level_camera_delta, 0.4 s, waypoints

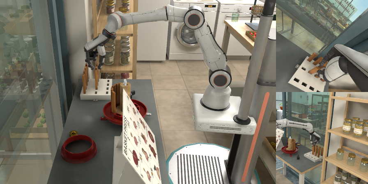R -227 696 1521, 4 100 0, -100 4 -4, 7, tips 21 46 176, 22 87 178, 9 62 106, -14 57 94, -30 56 84. Base. Camera 870, 1 49 87, 100 -2 0

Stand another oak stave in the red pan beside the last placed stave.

R500532499500500500493t500505500i500495500m500500500r500500499l500500500
